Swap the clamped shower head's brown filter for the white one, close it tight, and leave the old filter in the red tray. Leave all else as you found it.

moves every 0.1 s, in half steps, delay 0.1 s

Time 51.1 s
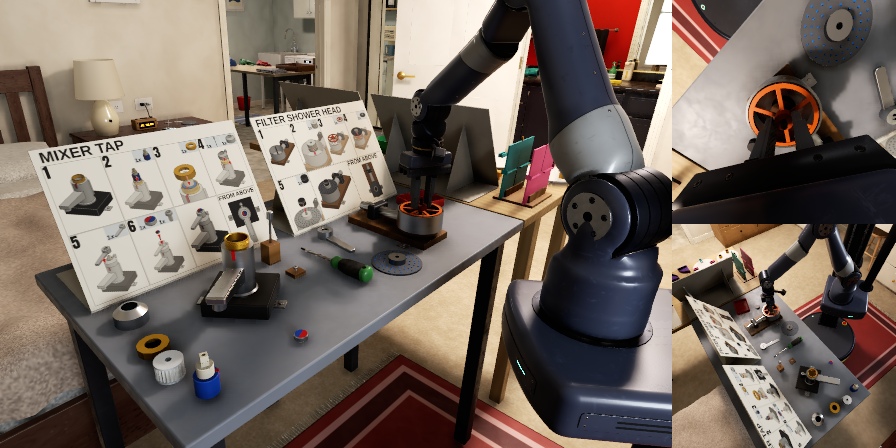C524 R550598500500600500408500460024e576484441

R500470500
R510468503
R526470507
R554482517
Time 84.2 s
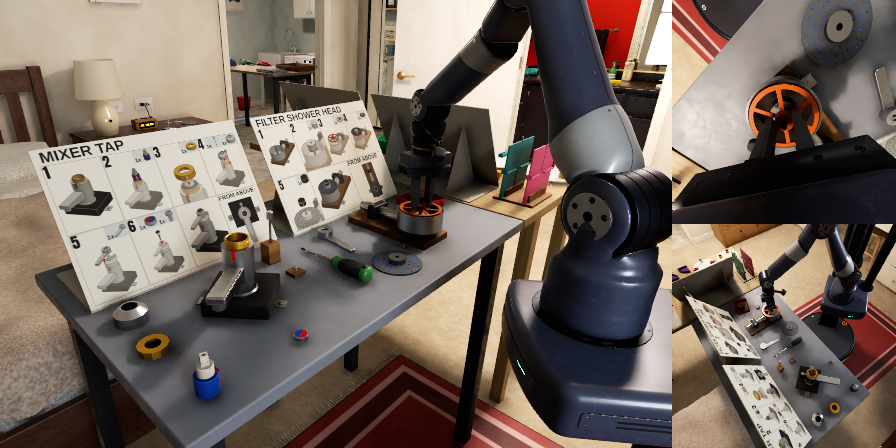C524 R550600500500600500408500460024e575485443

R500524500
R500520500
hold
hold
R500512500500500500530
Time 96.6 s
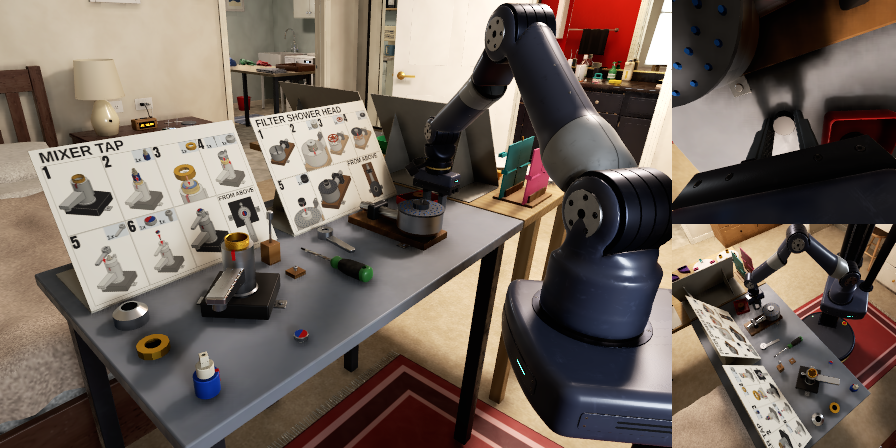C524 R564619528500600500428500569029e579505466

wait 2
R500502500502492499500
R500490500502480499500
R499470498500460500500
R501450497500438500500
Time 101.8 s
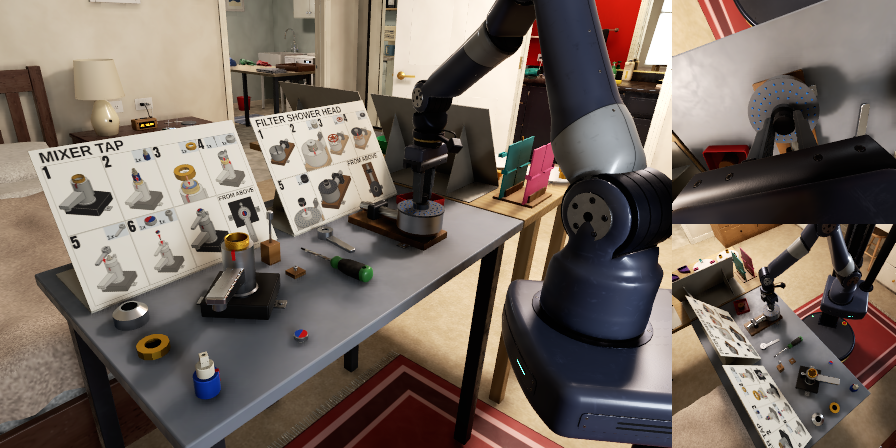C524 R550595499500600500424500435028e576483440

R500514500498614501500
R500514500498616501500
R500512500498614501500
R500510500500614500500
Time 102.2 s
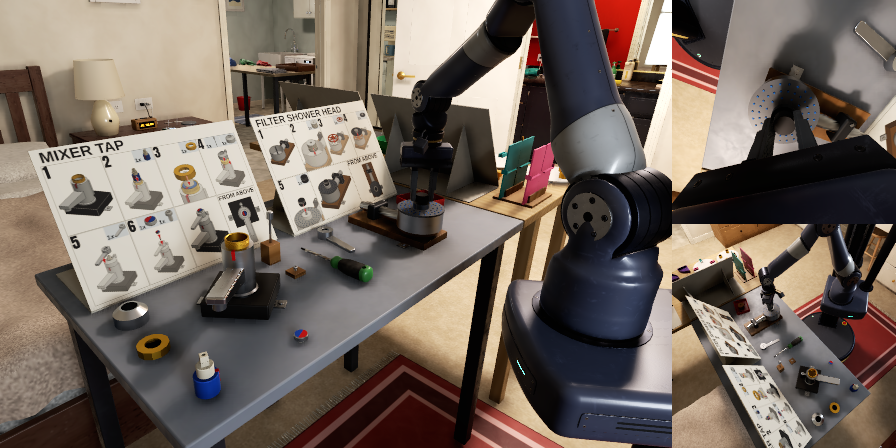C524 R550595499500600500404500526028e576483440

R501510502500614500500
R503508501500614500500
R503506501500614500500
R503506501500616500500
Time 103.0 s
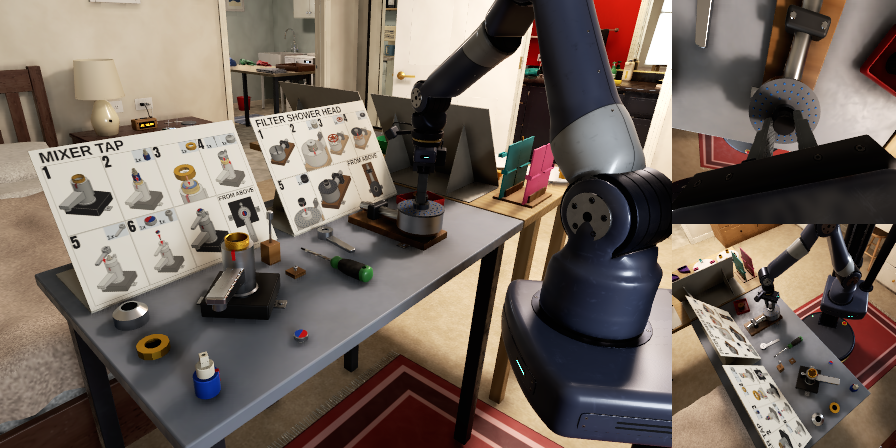C524 R550595500500600500531500595028e576483440

R502504499500524500500
hold
hold
R502504499500498500515
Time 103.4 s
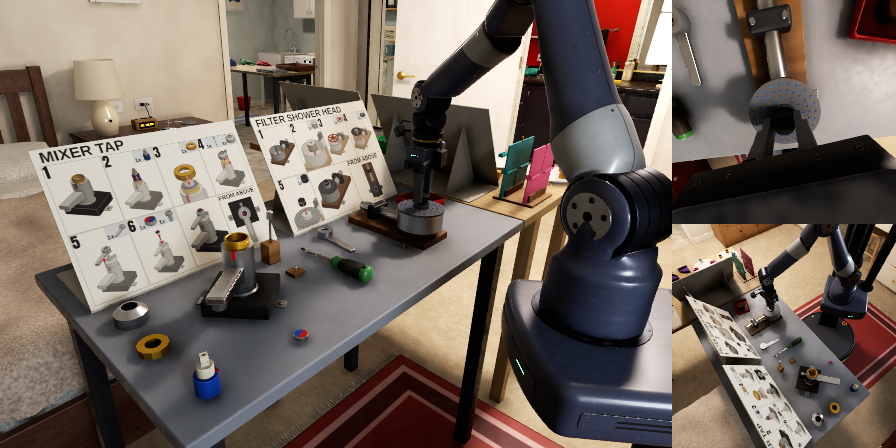C524 R550595500500600500558500581028e576483440

R502504499500498500510
hold
hold
R499514498500492500500
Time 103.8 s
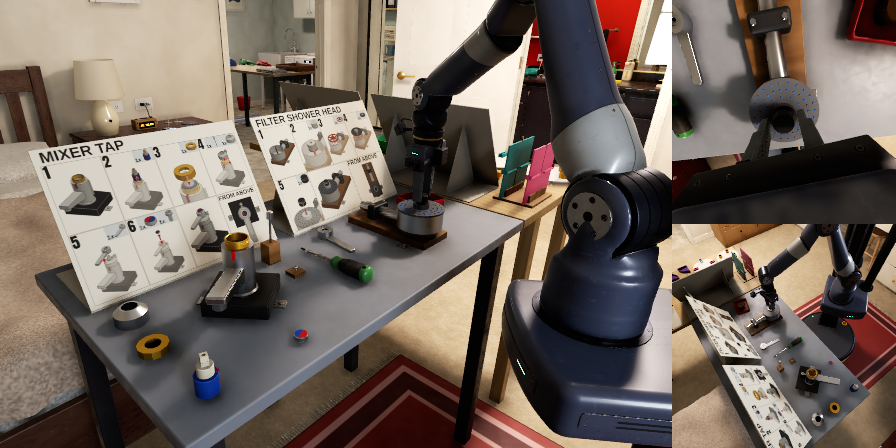C524 R550594500500600500558500582038e576483440

R501514497500452500500
R501512497500410500500
R502512499500390500500
R502512499502386499500
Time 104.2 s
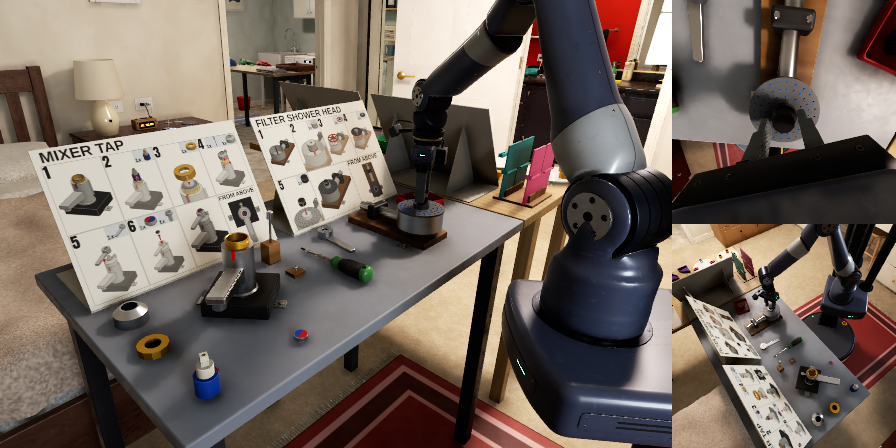C524 R550595500500600500526500596038e576483440

R502512499502386499500
R499512498500386500500
R500512500500384500500
R500512500500386500500
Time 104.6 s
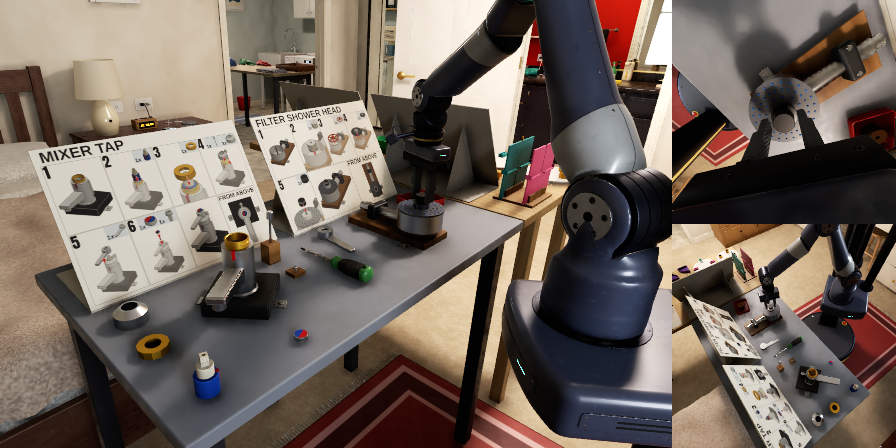C524 R550595500500600500443500582038e576483440

R500510500500388500500
R499512498500386500500
R501512497501386502500
R501512497501386502500
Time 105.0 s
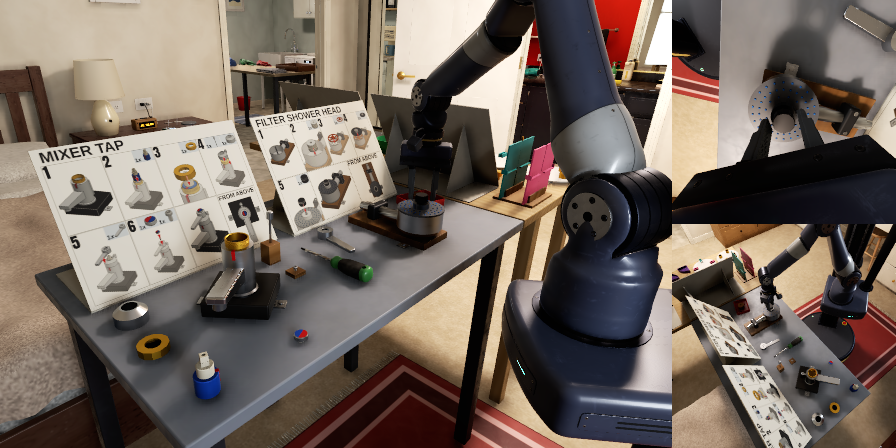C524 R550595500500600500401500510038e576483440

R500510500502388499500
R500512500502386499500
R500512500502388499500
R502512499500384500500
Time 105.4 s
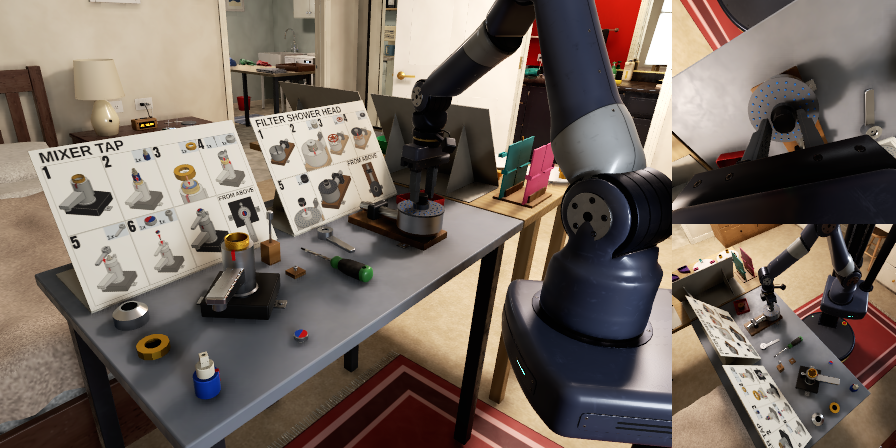C524 R550595500500600500428500431038e576483440

R501512497500386500500
R500512500502386499500
R500510500502388499500
R500510500500386500500
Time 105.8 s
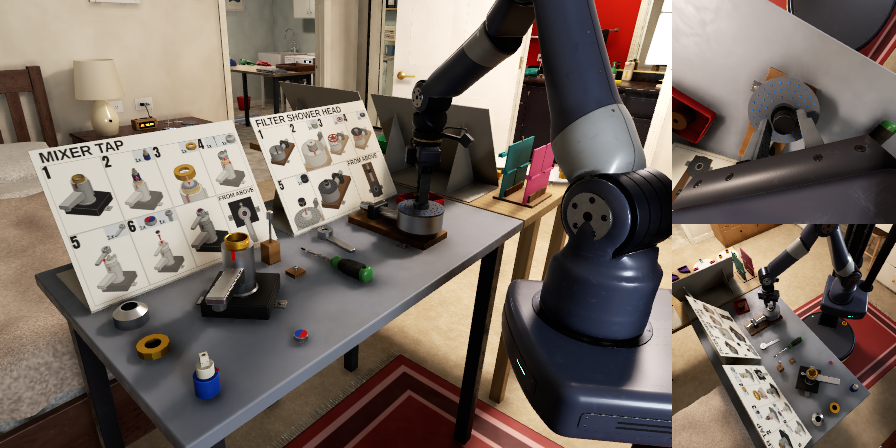C524 R550595500500600500506500400038e576483440

R499512498500386500500
R501512497500386500500
R501512497501386502500
R500512500503394501500
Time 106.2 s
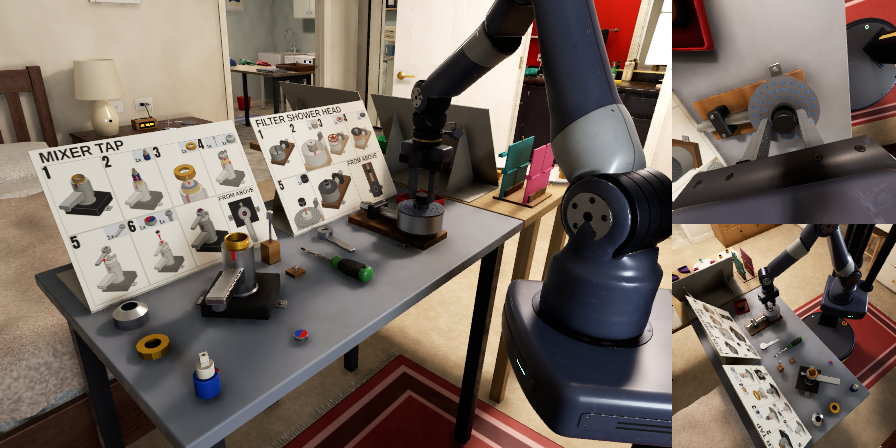C524 R550595500500600500580500440038e576483440

R500512500502434499500
hold
hold
R502510499500500500500
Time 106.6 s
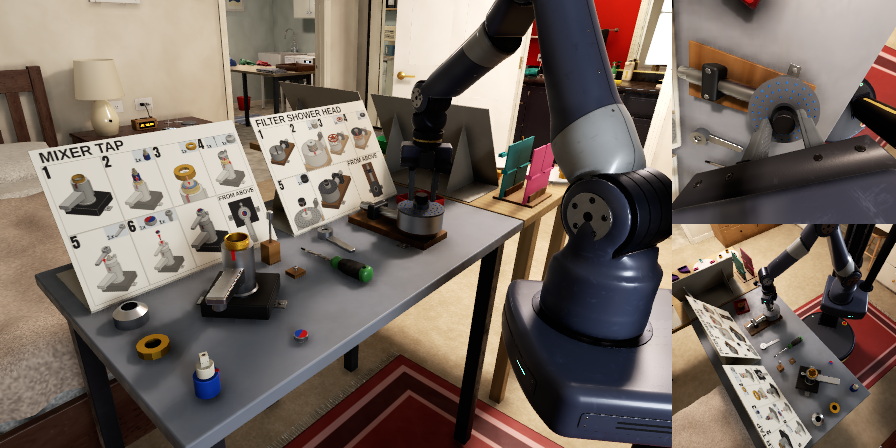C524 R550595500500600500599500487038e576483440

hold
hold
R499512498500500500481
hold
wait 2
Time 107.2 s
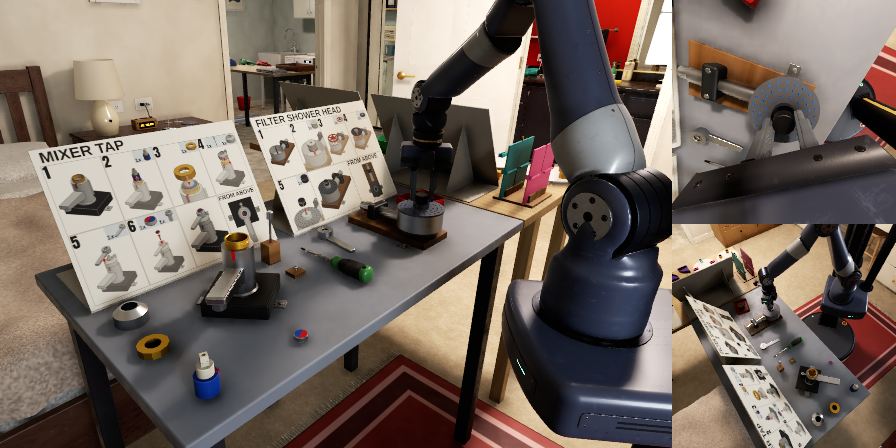C524 R550595500500600500599500487029e576483440

R502512499500508500500
R502512499500548500500
R502512499500592500500
R502512499500610500500
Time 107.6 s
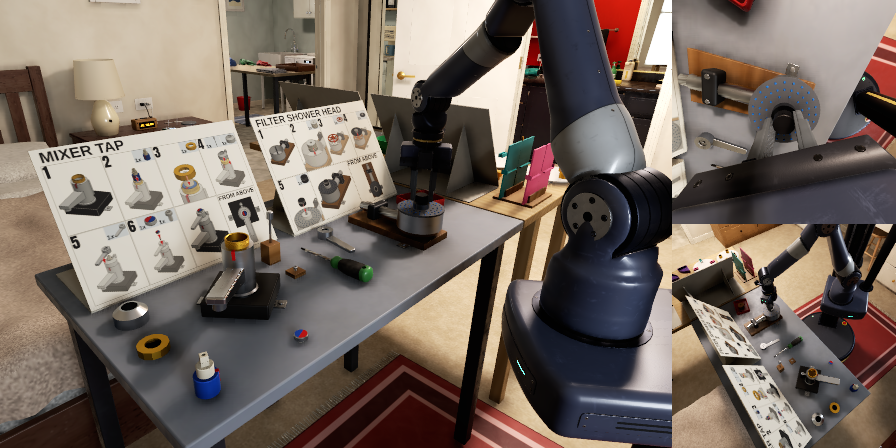C524 R550595500500600500596500472028e576483440

R502512499498614501500
R502512499498616501500
R502512499500614500500
R500512500500614500500
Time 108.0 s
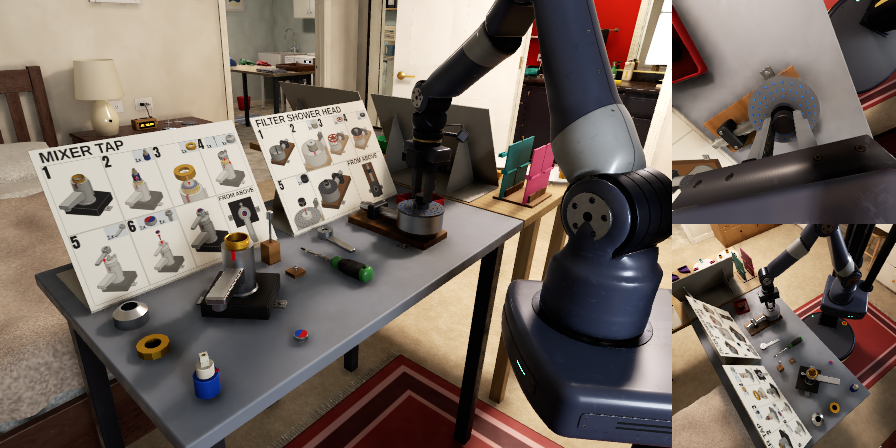C524 R550595500500600500542500409028e576483440

R500512500498614501500
R500512500500614500500
R502512499498616501500
R502512499498614501500
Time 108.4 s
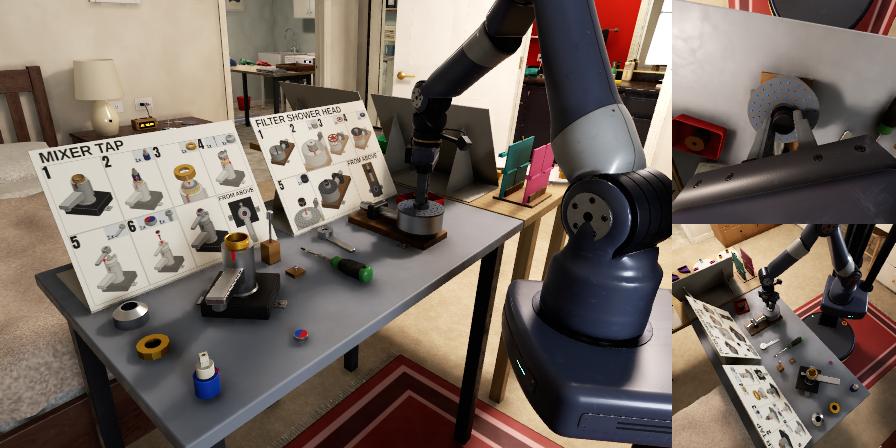C524 R550595499500600500458500409028e576483440

R502512499498614501500
R502512499498614501500
R502512499498612501500
R502512499498616501500
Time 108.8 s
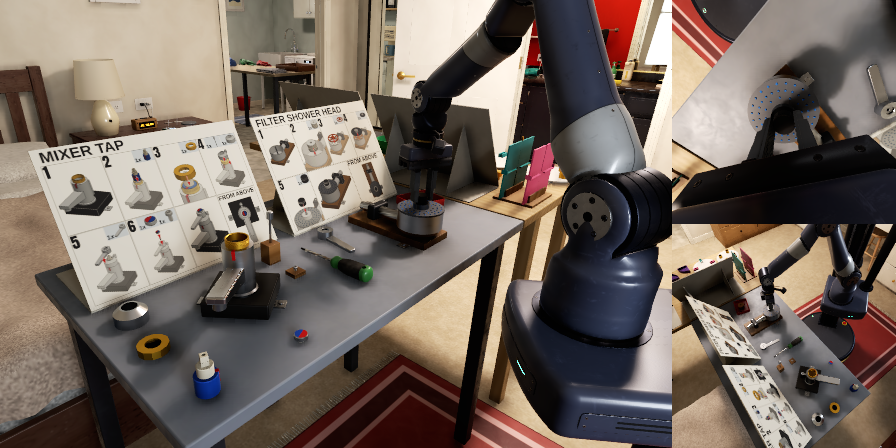C524 R550595499500600500404500472028e576483440

R502512499498614501500
R502512499498614501500
R502512499500614500500
R502512499500614500500
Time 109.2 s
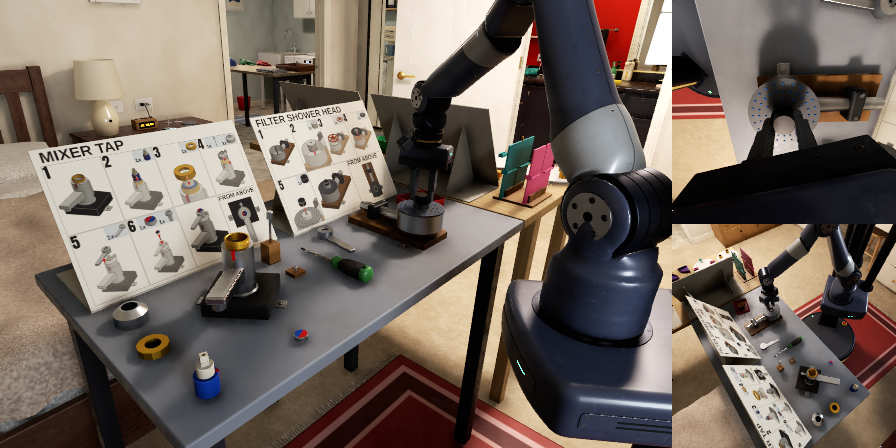C524 R550595499500600500424500565028e576483440

R502512499500614500500
R502512499500612500500
R502512499500614500500
R502512499498614501500
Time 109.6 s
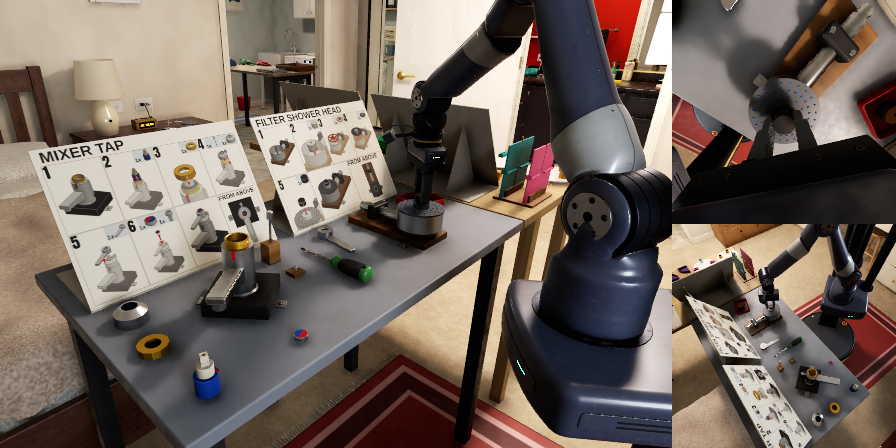C524 R550595499500600500489500599028e576483440

R502512499498606501500
R502512499498566501500
R502510499500524500500
hold
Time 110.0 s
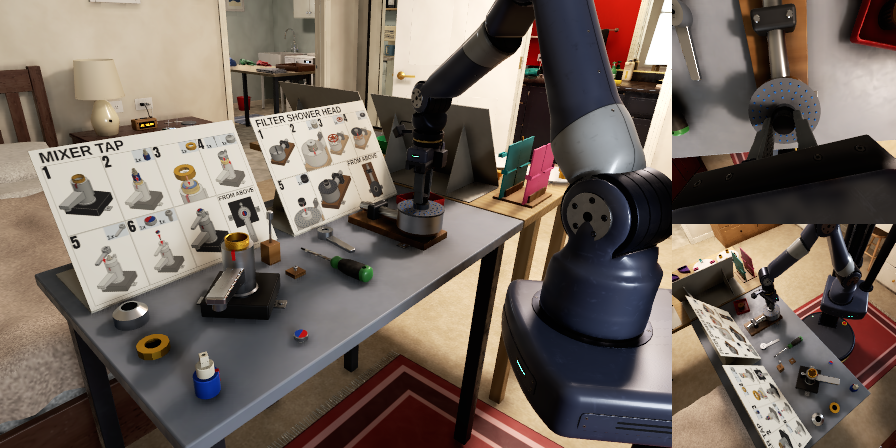C524 R550595500500600500557500583028e576483440

hold
R502510499500500500515
R502510499500500500510
hold
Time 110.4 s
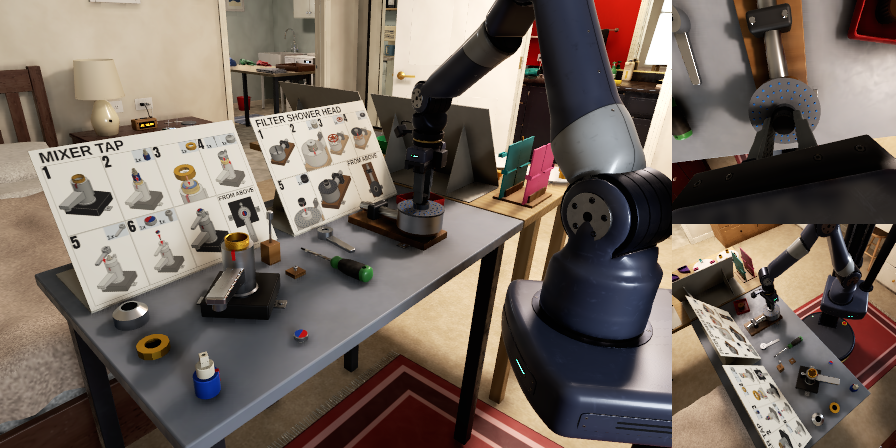C524 R550595500500600500558500581029e576483440

hold
R500512500500490500500
R500512500500450500500
R500512500500410500500
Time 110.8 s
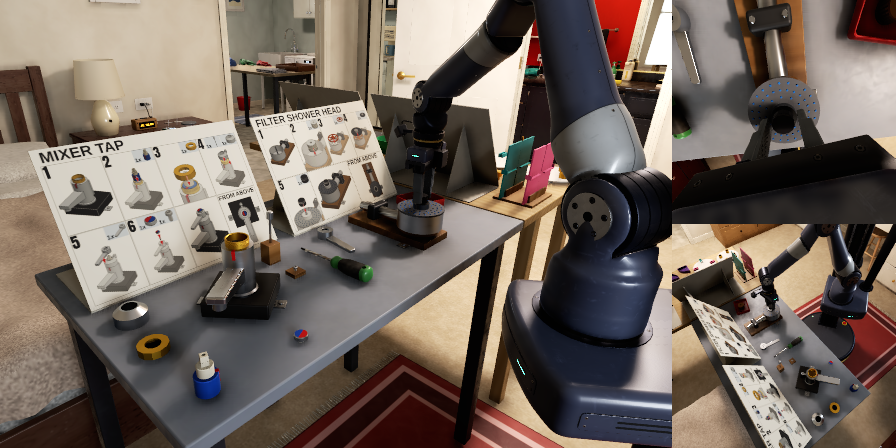C524 R550595500500600500552500586038e576483440

R499512498500392500500
R499510498500386500500
R502510499502384499500
R502510499502384499500
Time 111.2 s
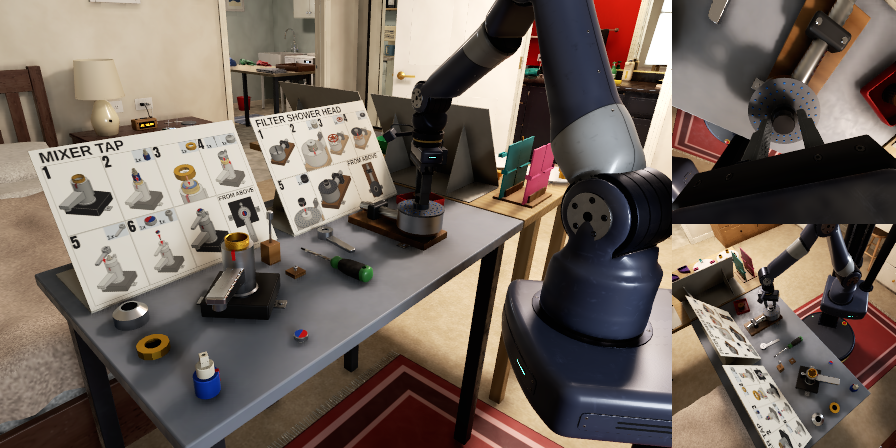C524 R550595500500600500484500599038e576483441

R499512498500386500500
R499512498500386500500
R500512500500388500500
R500510500500386500500
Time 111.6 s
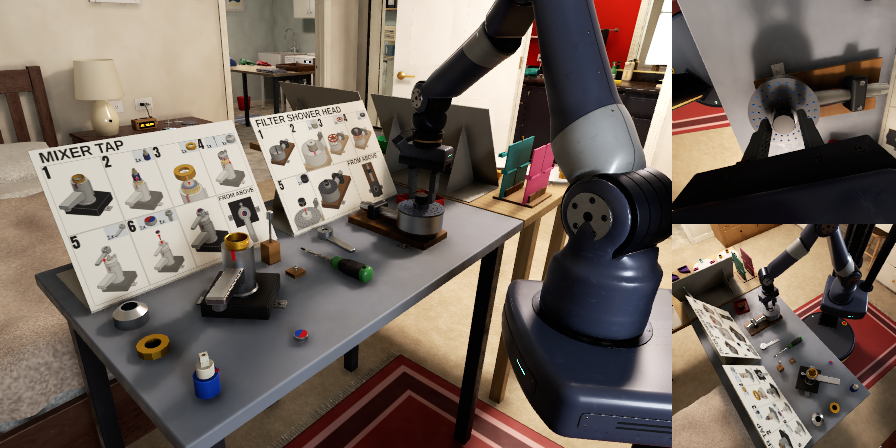C524 R550596500500600500414500551038e576483440

R502510499500386500500
R501512497501384502500
R499512498501388502500
R500510500502388499500
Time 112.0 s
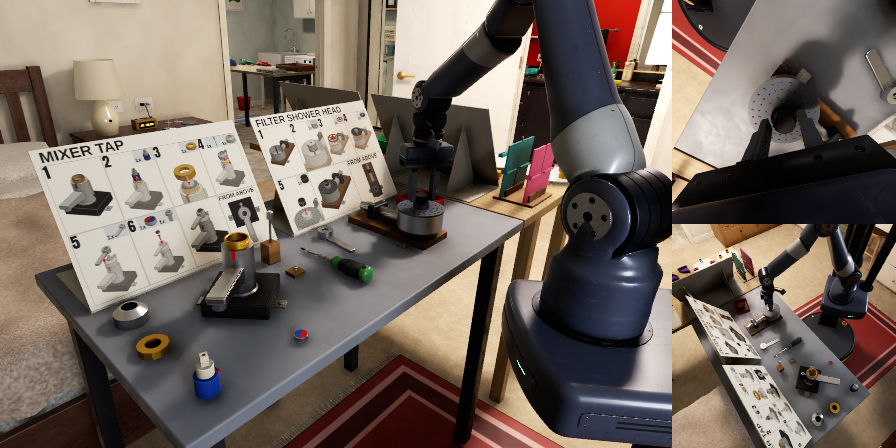C524 R550595500500600500406500466038e576483440

R500510500502386499500
R502512499502386499500
R502512499500386500500
R500512500500386500500
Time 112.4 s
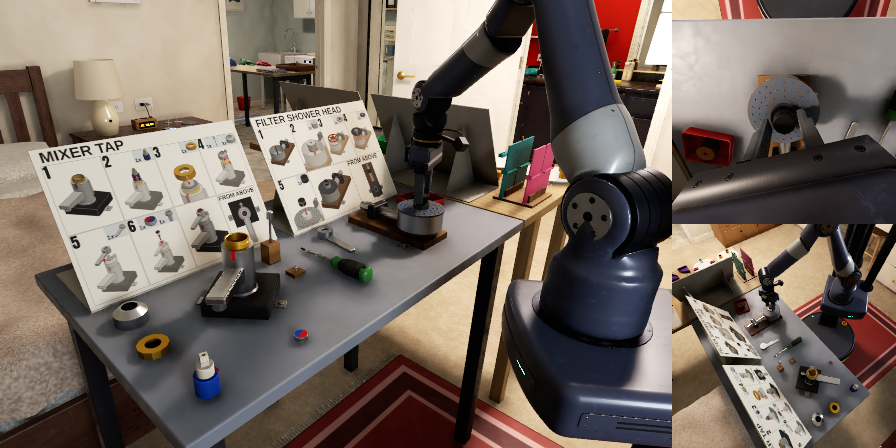C524 R550595500500600500464500407038e576483440

R500512500502386499500
R499510498502386499500
R499510498500386500500
R500510500500386500500
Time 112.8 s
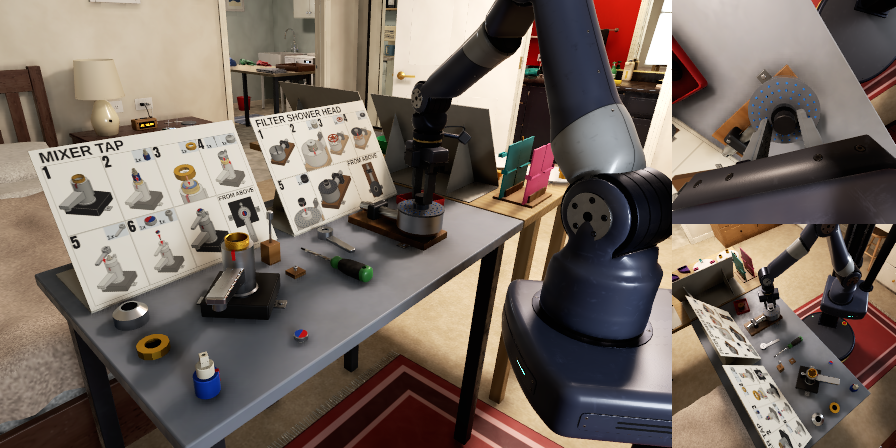C524 R550595500500600500548500412038e576483440

R502512499501386502500
R501512497501394502500
R501512497502434499500
R500510500502478499500
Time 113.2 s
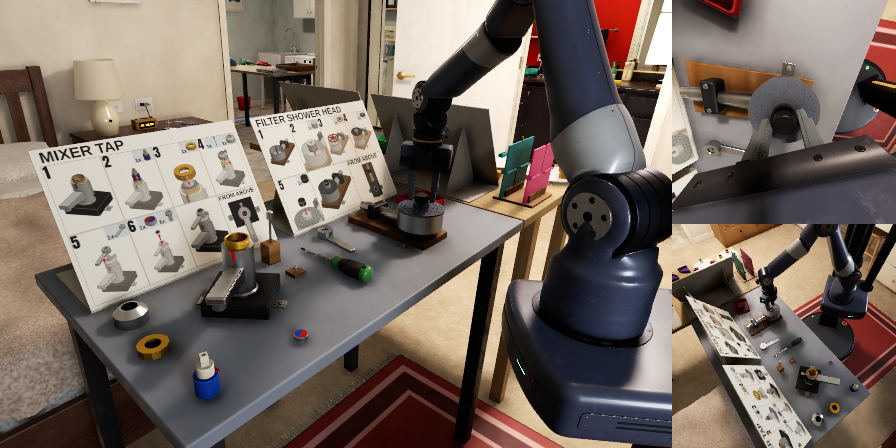C524 R550596500500600500597500477038e576483441

R500510500500496500500
hold
hold
R500512500500500500481
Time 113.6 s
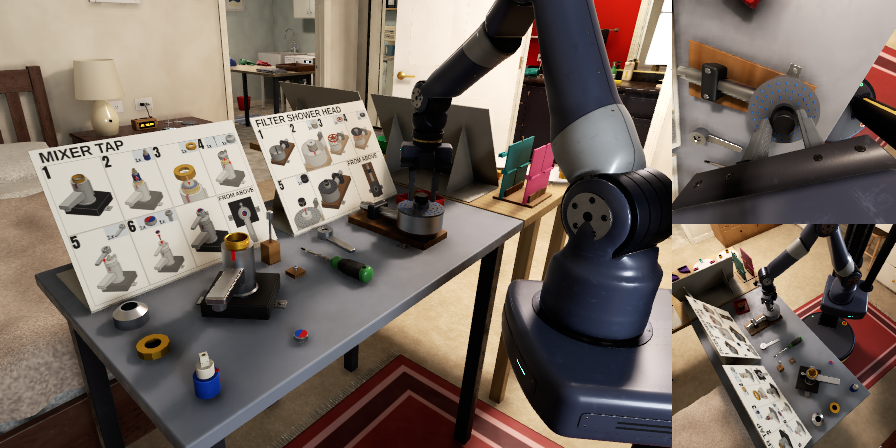C524 R550595500500600500599500487038e576483440

hold
hold
R501510497
R501510497500508500500
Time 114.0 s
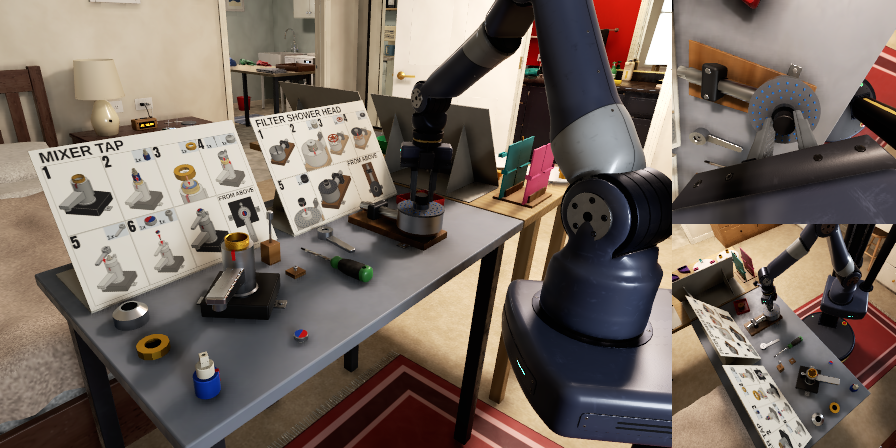C524 R550596500500600500599500487028e576483441

R501510497500548500500
R501510497500592500500
R501510497500612500500
R501510497498616501500
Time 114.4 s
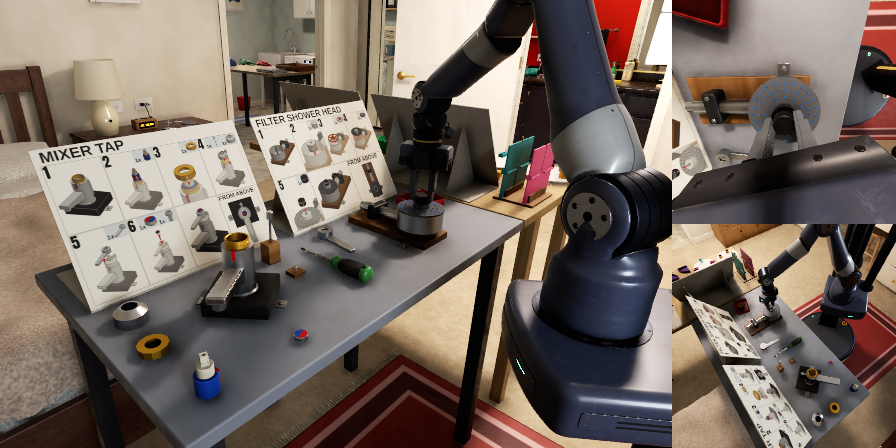C524 R550596500500600500583500444028e576483440

R499510498498614501500
R499510498498614501500
R500510500498612501500
R500510500498614501500
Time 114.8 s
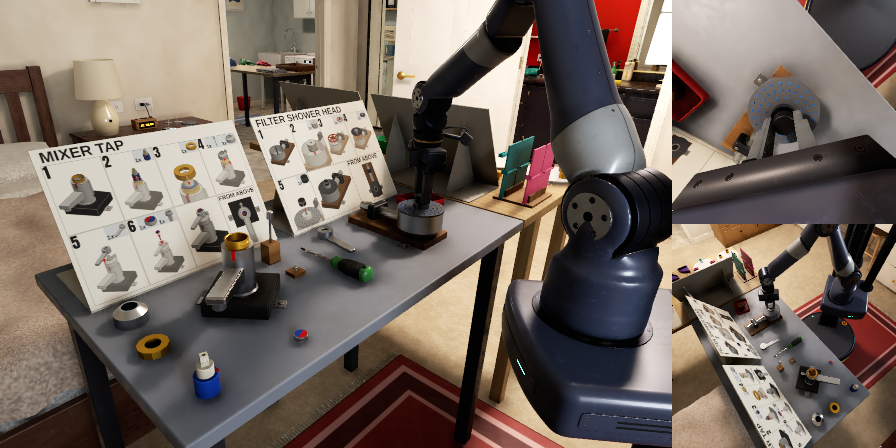C524 R550596500500600500511500401028e576483440

R500510500498614501500
R500510500498614501500
R500510500498616501500
R500510500498614501500
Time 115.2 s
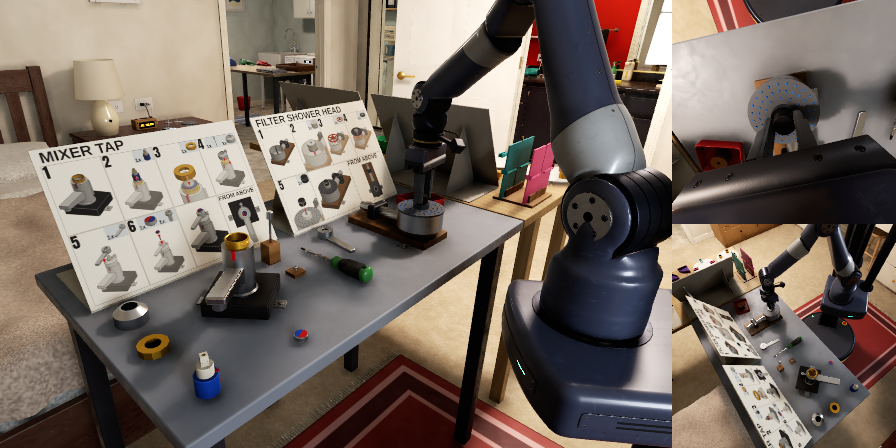C524 R550596499500600500432501427028e576483440

R501510502498614501500
R501510502499614503500
R501510502501614502500
R501510502501614502500
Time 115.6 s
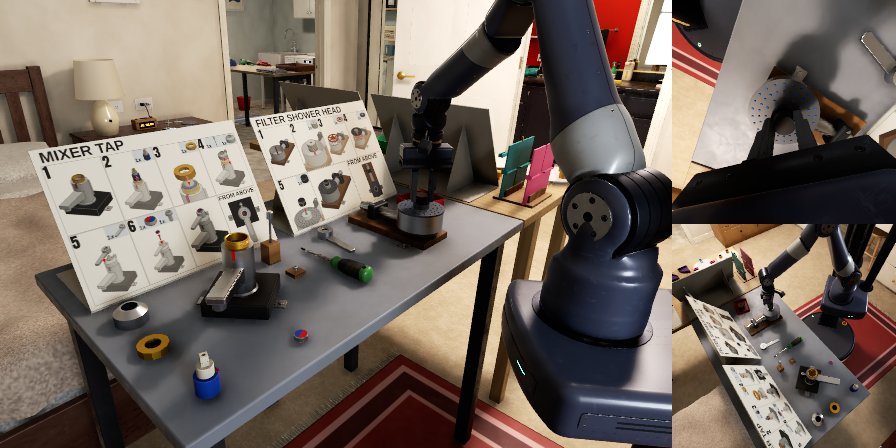C524 R550596499501600500400501505028e576483440

R501510502501614502500
R503510501501614502500
R503510501501616502500
R503510501501614502500
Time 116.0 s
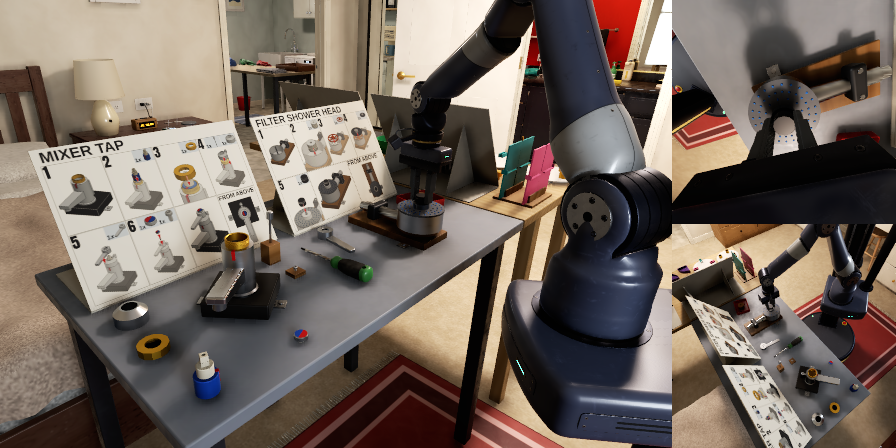C524 R550596499500600500439500579028e576483440

R503510501500614500500
R503510501500614500500
R504510500498616501500
R504510500498606501500
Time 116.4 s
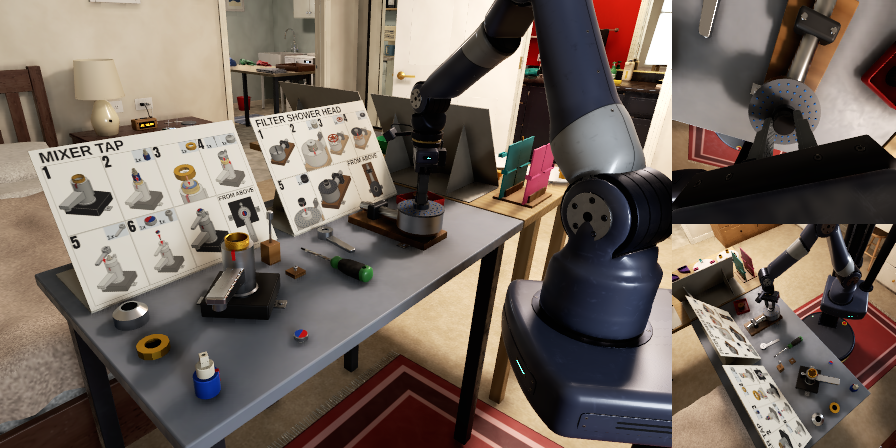C524 R550596500500600500532500595028e576483441

R504510498500566500500
R504510498500522500500
hold
hold
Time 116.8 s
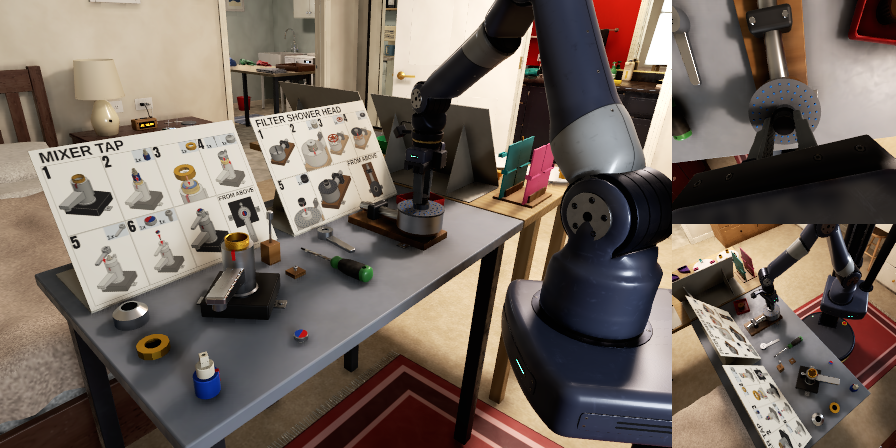C524 R550596500500600500558500581028e576483440

R504510498500500500515
R504510498500500500510
hold
hold
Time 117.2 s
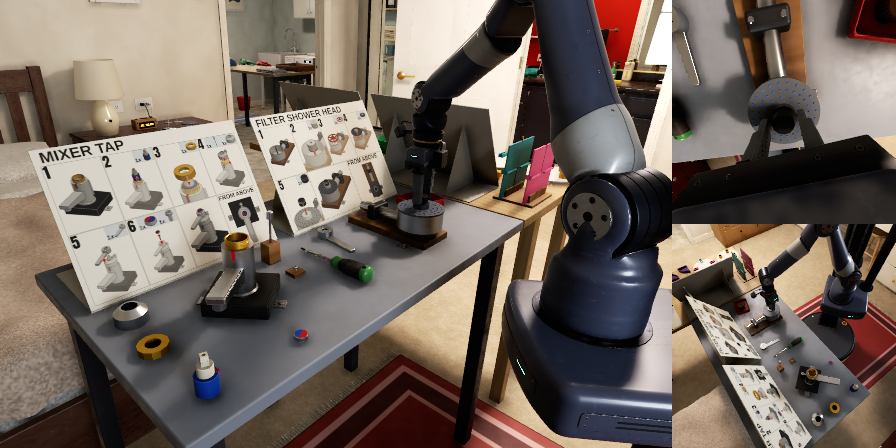C524 R550596500500600500558500581038e576483440

R500512500500472500500
R500512500500428500500
R499512498500398500500
R499512498500386500500
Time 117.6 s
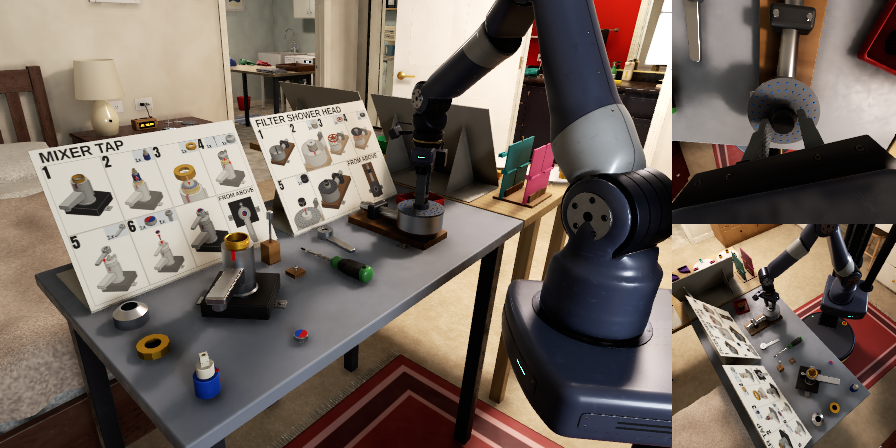C524 R550596500500600500526500597038e576483440

R500510500500386500500
R502510499500386500500
R502512499500386500500
R499512498500386500500
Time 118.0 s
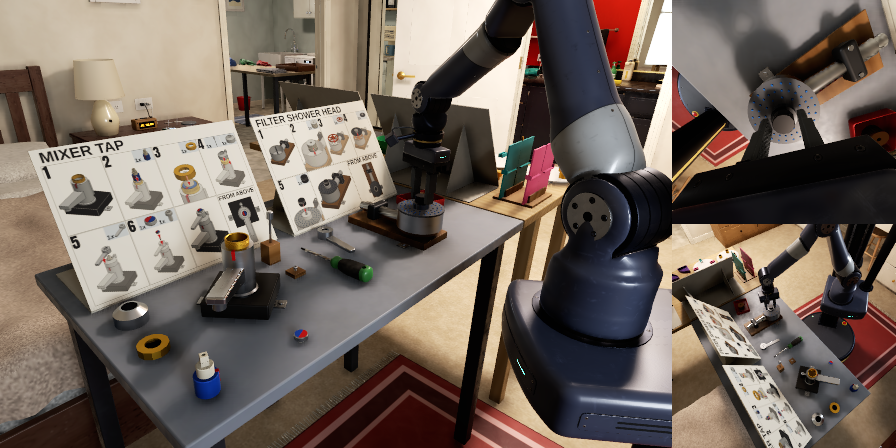C524 R550596500500600500443500582038e576483441

R499510498501386502500
R502510499503388501500
R502512499502388499500
R500512500500384500500
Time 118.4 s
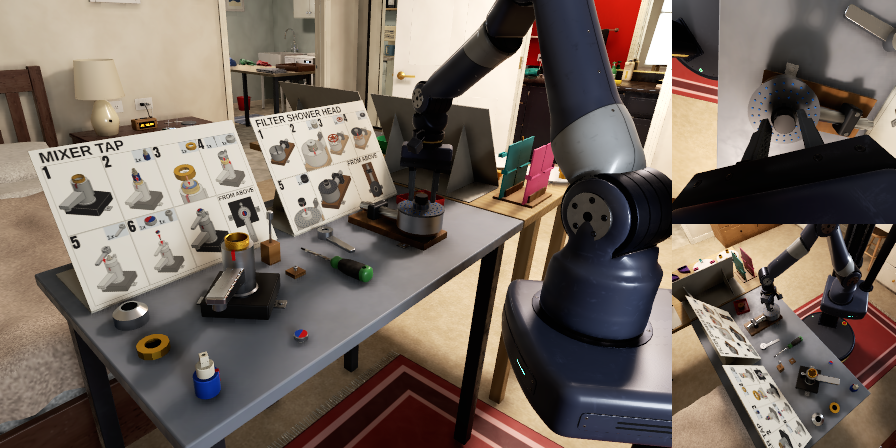C524 R550596500500600500401500511038e576483440

R500512500500384500500
R500510500502386499500
R499510498502388499500
R499510498500384500500
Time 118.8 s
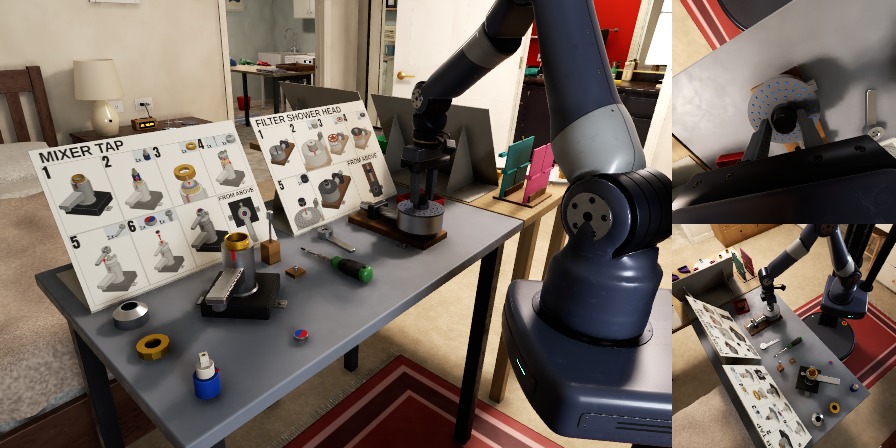C524 R550596500500600500428500431038e576483441

R502512499500386500500
R502512499500388500500
R499512498502388499500
R499510498503386501500
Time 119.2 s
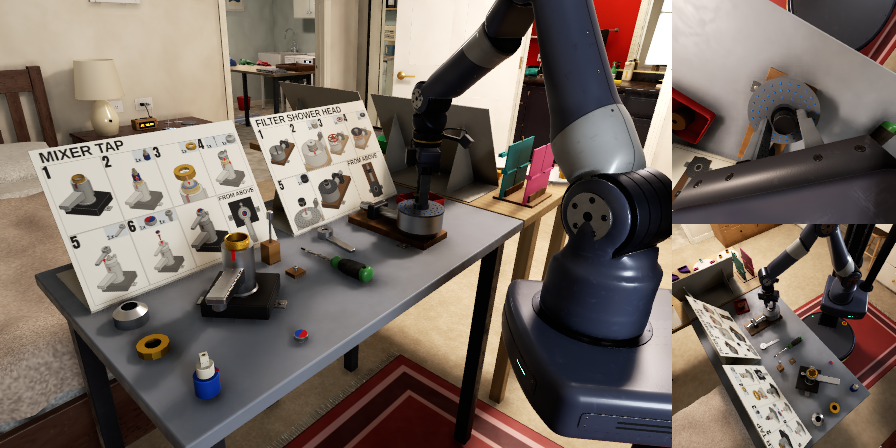C524 R550596500500600500506500400038e576483441

R502510499500386500500
R502512499500386500500
R500512500500386500500
R500510500502386499500
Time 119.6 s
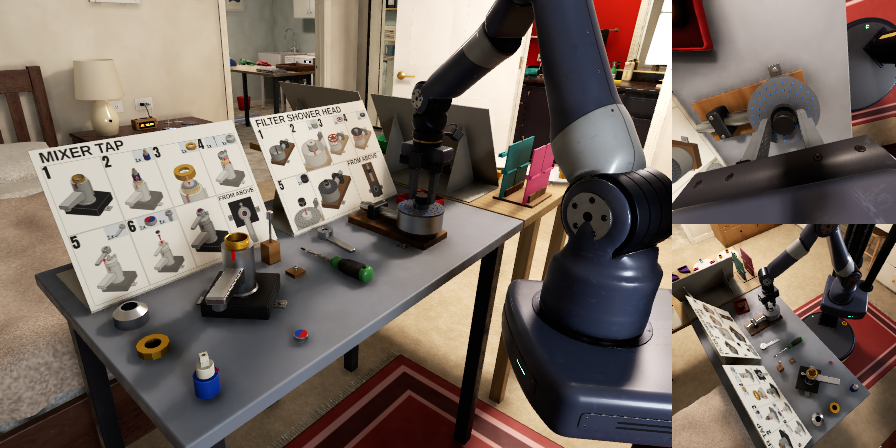C524 R550596500500600500586500449038e576483441

R500510500503412501500
R499512498501456502500
hold
hold
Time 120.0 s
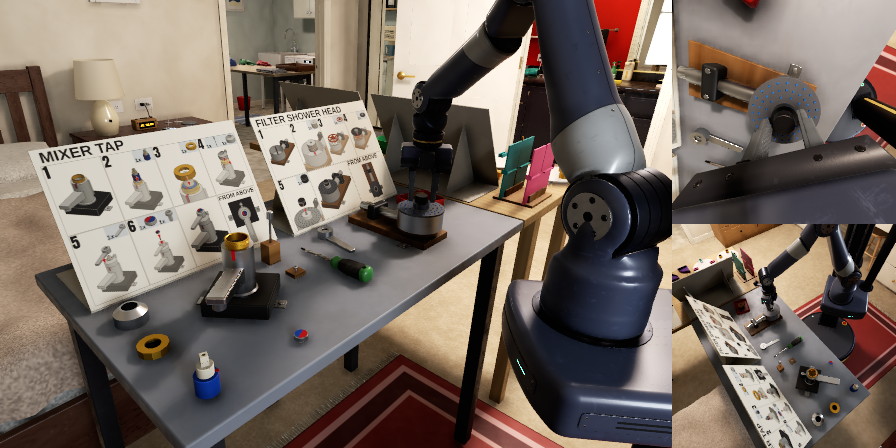C524 R550596500500600500599500488038e576483441

hold
R502510499500500500481
hold
hold
hold
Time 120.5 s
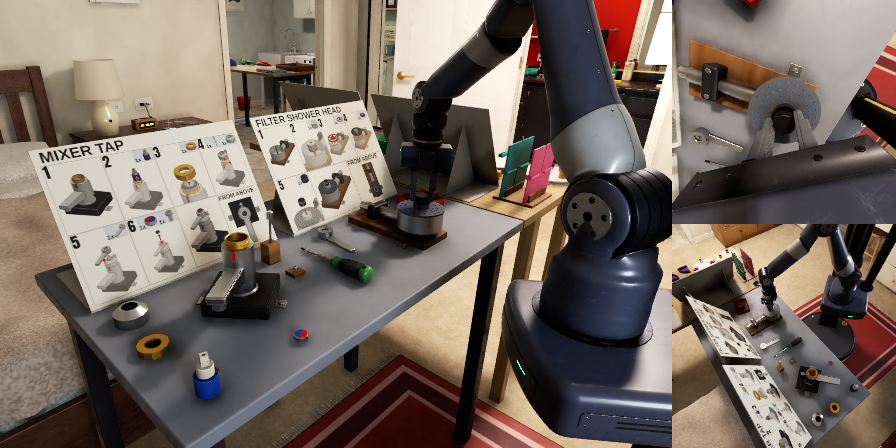C524 R550596500499600500599501487029e576483441

hold
hold
R502512499499526498500
R502512499499572498500
R502512499499604498500
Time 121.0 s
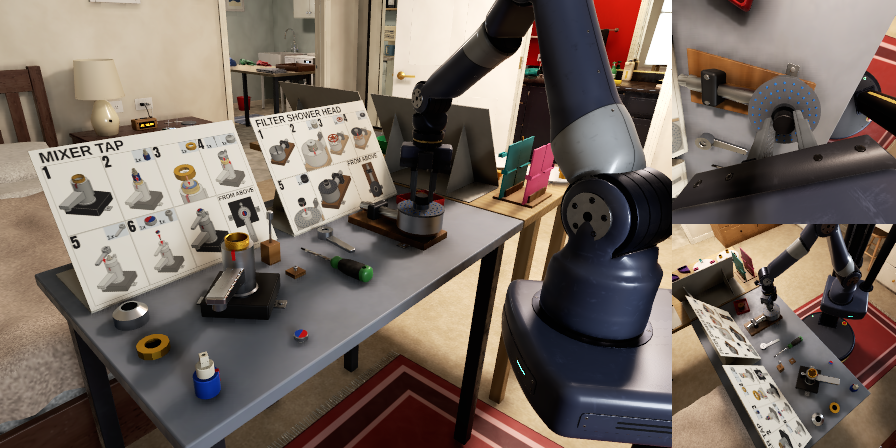C524 R550596500500600500596500472028e576483441

R502512499499614498500
R502512499498614501500
R500512500498614501500
R500512500497614499500
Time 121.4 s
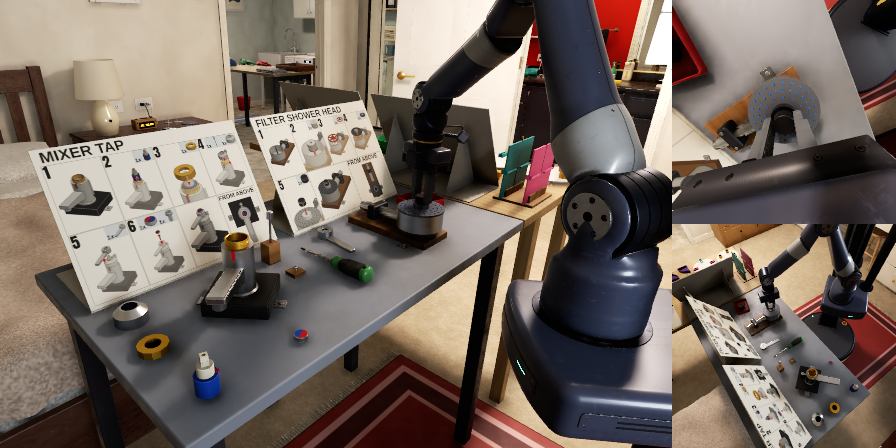C524 R550596500499600500542501409028e576483440

R500512500497612499500
R500512500498614501500
R500512500498614501500
R500512500498614501500
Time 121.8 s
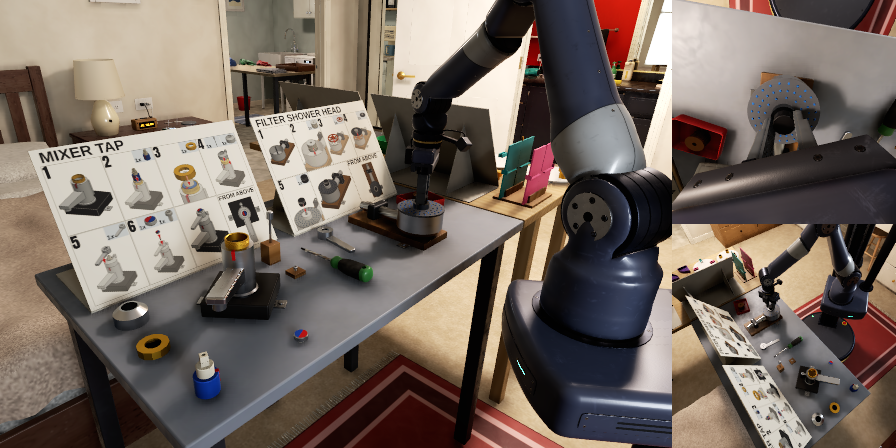C524 R550596499500600501458501409028e576483440

R500512500498614501500
R500512500498614501500
R501512502499612503500
R501512502499614503500
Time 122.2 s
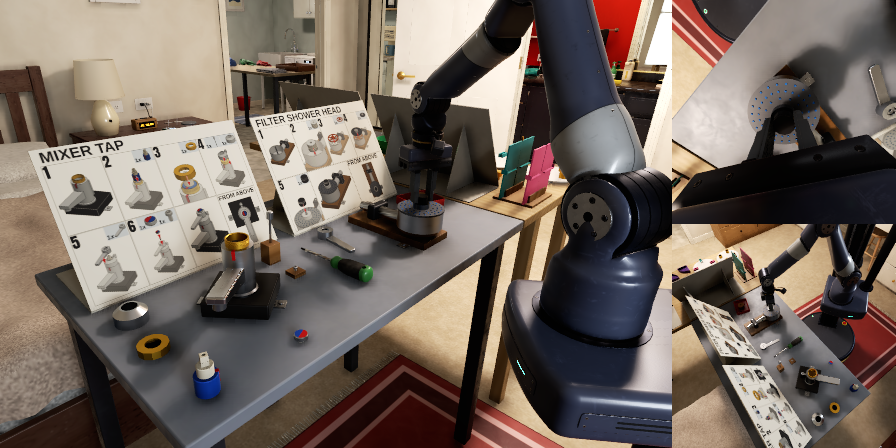C524 R550596499501600500404501472028e576483440

R501512502499616503500
R501512502499614503500
R501512502501614502500
R503512501500614500500
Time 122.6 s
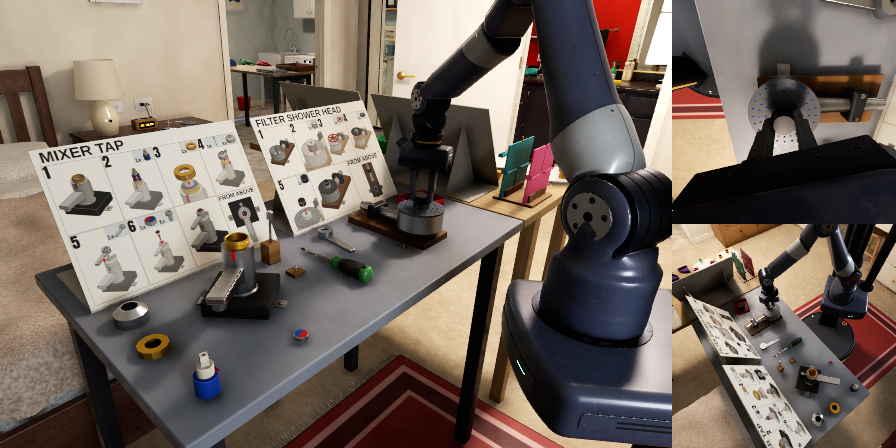C524 R550596499500600500417500556028e576483441

R503512501500614500500
R503512501500614500500
R503512501500614500500
R503512501500616500500
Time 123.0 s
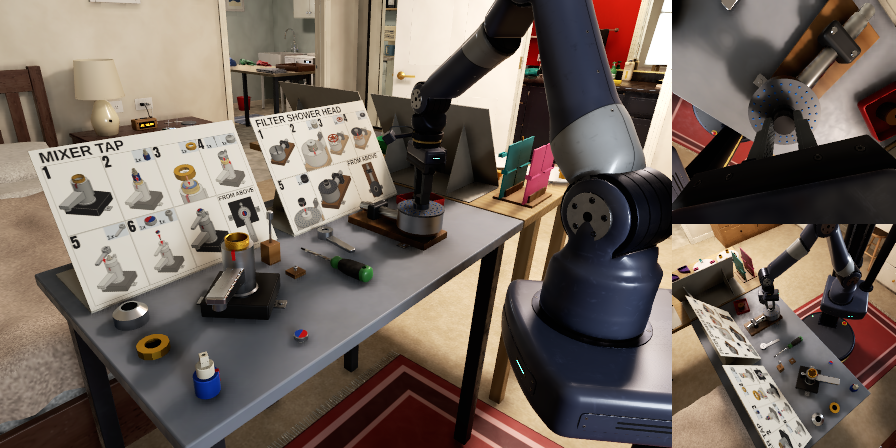C524 R550596499500600500500500600028e576483441

R502512499500614500500
R502512499500586500500
R502512499498542501500
hold
